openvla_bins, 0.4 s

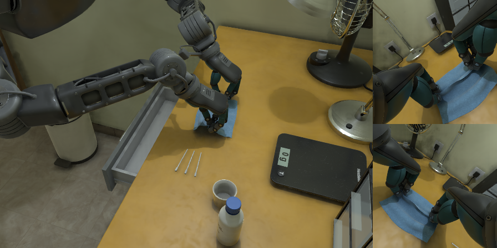R 68 -7 885, 3 65 76, 99 7 -10, 0, tips 15 42 125, 22 49 125, 4 51 126, -13 47 122. L 112 -75 974, -1 76 65, -92 -26 29, 0, tips 15 -32 124, 22 -46 124, 4 -44 125, -12 -47 122. Base. Camera 1561, 0 -70 -71

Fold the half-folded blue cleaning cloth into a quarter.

133 121 118 128 128 128 0 128 128 128 128 128 128 128 128 128 128 128 128 132 113 110 128 128 128 0 128 128 128 128 128 128 128 128 128 128 128 128 128 128 128
